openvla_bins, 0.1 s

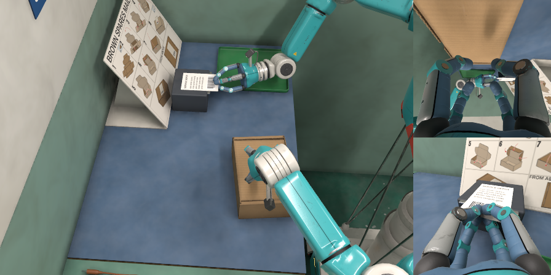R 34 -172 1397, -96 25 -11, -13 -9 99, 1, tips 0 -7 124, 8 0 124, 0 7 124, -8 0 124. L 133 63 1093, -2 3 100, -69 73 -4, 40, tips 0 26 123, 26 0 123, 0 -26 123, -26 0 123. Base. Camera 1821, 0 -64 -77

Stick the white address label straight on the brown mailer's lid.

131 127 127 128 128 128 0 128 128 128 128 128 128 128 128 128 128 128 128 128 128 128 128 128 128 81 128 128 128 128 128 128 128 128 128 128 128 128 128 128 128
